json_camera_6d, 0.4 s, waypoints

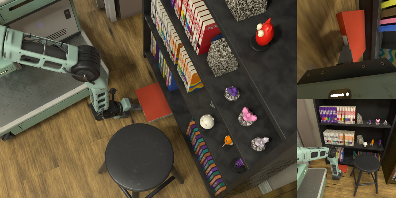R -47 40 1712, 73 -2 69, 58 -52 -63, 0. Camera 1610, 0 -39 -92
{"arm": {"position": [-0.047, 0.040, 1.712], "rotation": [-0.372, -0.854, 0.365, 0.576, -0.521, -0.630], "gripper": 0.000}}

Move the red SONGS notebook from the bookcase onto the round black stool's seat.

{"arm": {"position": [-0.047, 0.041, 1.712], "rotation": [-0.372, -0.853, 0.365, 0.575, -0.521, -0.632], "gripper": 0.000}}
